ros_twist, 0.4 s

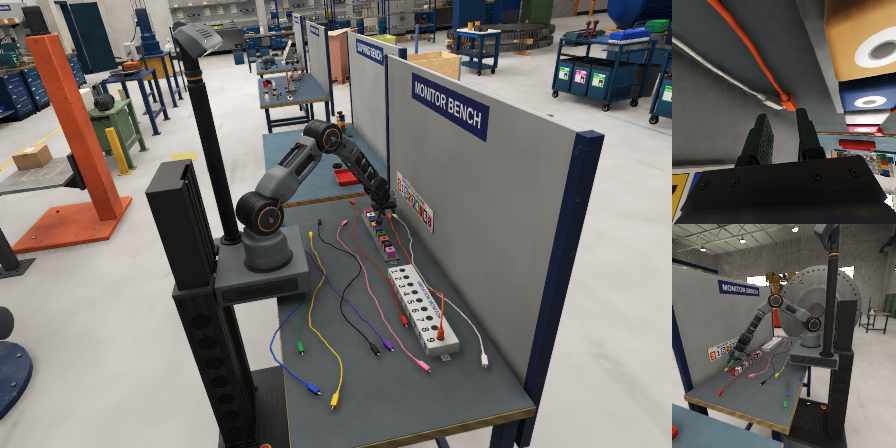R 556 326 51, 38 45 -81, -91 35 -23, 31. Base. Camera 135 -1137 853, 12 86 -49, 98 -18 -8

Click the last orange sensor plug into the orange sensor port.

twist: {linear: {x: 0.008, y: 0.026, z: -0.053}, angular: {x: 0.02, y: 0.02, z: 0.00}}
gripper: {position: 0.018}
cmd_vel: {linear: {x: 0.000, y: 0.000}, angular: {z: 0.000}}
